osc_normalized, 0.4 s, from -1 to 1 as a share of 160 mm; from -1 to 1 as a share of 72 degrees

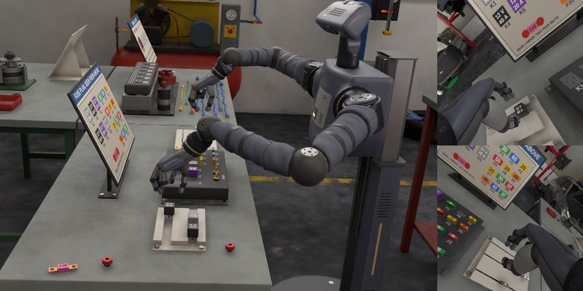R 480 -319 983, 0 0 -100, 100 -7 0, 23, tips 14 28 124, 24 66 125, 6 65 125, -10 40 66, -22 39 60. L 615 219 898, 0 0 -100, -100 8 0, 41, tips 15 -19 125, 24 -75 125, 6 -75 125, -10 -41 65, -21 -40 59. Base. Camera 672 1611 1554, -13 -93 -35, -99 12 5

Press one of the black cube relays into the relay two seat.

[0.000, 0.000, 0.000, 0.000, 0.000, 0.000, 0.53, 0.000, 0.000, 0.000, 0.000, 0.000, 0.000, 0.000, 0.000, 0.000, 0.000, 0.000, 0.000, 0.000, 0.000, 0.000, 0.007, 0.014, -0.041, 0.000, 0.000, 0.000, 0.15, 0.000, 0.000, 0.000, 0.000, 0.000, 0.000, 0.000, 0.000, 0.000, 0.000, 0.000, 0.000, 0.000, 0.000, 0.000, 0.000, 0.000, 0.000]
